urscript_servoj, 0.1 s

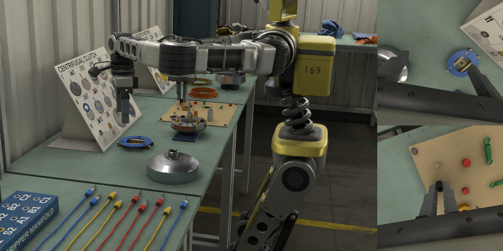R joints 68 62 -76 89 -100 84 -64, 463 -366 30, 0 0 -100, -100 0 0, 13. L joints 96 53 -95 97 -86 89 -106, 467 261 135, 0 0 -100, 50 -86 0, 110. Torso joints 430. Base. Camera -89 1574 560, 25 -92 -31, -96 -27 3
servoj([1.1782, 1.0772, -1.3275, 1.5504, -1.7539, 1.4624, -1.1137]) # right
rq_move(226) # right
servoj([1.6761, 0.9171, -1.6645, 1.6880, -1.5083, 1.5559, -1.8471]) # left
rq_move(1) # left
set_torso([0.430])
set_base([0.000, 0.000, 0.0000])

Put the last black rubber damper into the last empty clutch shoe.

servoj([1.1883, 1.0814, -1.3228, 1.5580, -1.7489, 1.4762, -1.1115]) # right
rq_move(254) # right
set_base([0.000, 0.000, -0.0004])
